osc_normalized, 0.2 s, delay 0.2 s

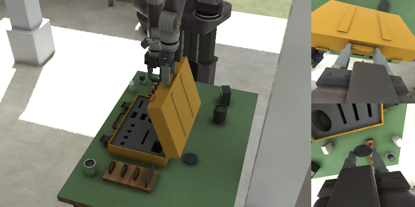R 306 104 137, 0 -1 -100, 33 -94 1, 44. L 460 295 317, 0 1 -100, 93 37 0, 60. Base. Camera 1405 1031 1177, -59 -50 -64, -64 76 0

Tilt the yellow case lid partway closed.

[0.000, 0.000, 0.000, 0.000, 0.000, 0.000, 0.21, -0.004, -0.002, 0.000, 0.000, 0.000, 0.000, -0.06, 0.000, 0.000, 0.000]
